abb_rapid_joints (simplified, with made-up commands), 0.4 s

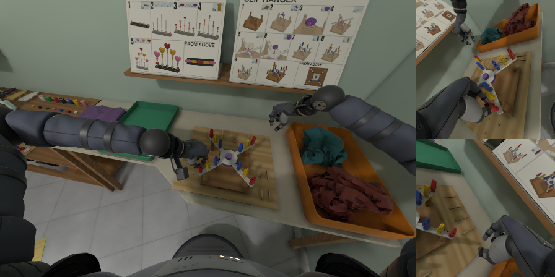R joints 66 64 -62 107 68 -64 23, 564 -287 221, 0 0 -100, 95 32 0, 8, tips 15 31 125, 16 63 126, 6 44 74, -10 40 66, -21 39 60. L joints 94 42 -108 131 54 -46 48, 399 32 176, 2 -3 -100, -56 83 -3, 0, tips 15 -37 124, 16 -57 126, 6 -45 63, -10 -43 56, -22 -41 51. Torso joints 708. Base. Head 0 49. Camera 128 0 637, 66 0 -75, 0 -100 0
T_ROB_R: MoveAbsJ [66.1,64.1,-62.2,106.6,68.2,-64.2,23.1], v10, fine, tool0;
T_ROB_R: g_MoveTo 7.6;
T_ROB_R: Set_thumb [15.2,30.7,124.9];
T_ROB_R: Set_index [15.7,63.0,125.6];
T_ROB_R: Set_middle [5.8,43.7,74.1];
T_ROB_R: Set_ring [-9.8,39.9,65.8];
T_ROB_R: Set_little [-21.4,38.7,59.6];
T_ROB_L: MoveAbsJ [94.3,42.3,-108.0,131.3,53.7,-46.3,47.9], v10, fine, tool0;
T_ROB_L: g_MoveTo 0.0;
T_ROB_L: Set_thumb [15.0,-37.0,124.5];
T_ROB_L: Set_index [15.9,-57.2,125.8];
T_ROB_L: Set_middle [6.4,-45.2,62.8];
T_ROB_L: Set_ring [-10.0,-43.4,55.5];
T_ROB_L: Set_little [-21.8,-41.5,51.0];
Set_torso [708.3];
Set_base [0.0,0.0,0.0];
Set_head [0.0,48.9];

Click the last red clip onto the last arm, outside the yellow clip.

T_ROB_R: MoveAbsJ [66.2,64.1,-62.3,106.7,68.1,-64.3,23.2], v10, fine, tool0;
T_ROB_R: g_MoveTo 7.4;
T_ROB_R: Set_thumb [15.4,30.8,124.9];
T_ROB_R: Set_index [15.6,62.8,125.6];
T_ROB_R: Set_middle [5.7,43.8,74.1];
T_ROB_R: Set_ring [-9.8,40.0,66.0];
T_ROB_R: Set_little [-21.2,38.7,59.6];
T_ROB_L: MoveAbsJ [92.4,42.6,-108.3,131.0,51.3,-45.5,48.3], v30, fine, tool0;
T_ROB_L: g_MoveTo 0.1;
T_ROB_L: Set_thumb [17.0,-51.1,119.5];
T_ROB_L: Set_index [18.4,-43.2,120.3];
T_ROB_L: Set_middle [6.4,-44.6,62.9];
T_ROB_L: Set_ring [-10.3,-42.9,55.6];
T_ROB_L: Set_little [-21.1,-40.8,51.2];
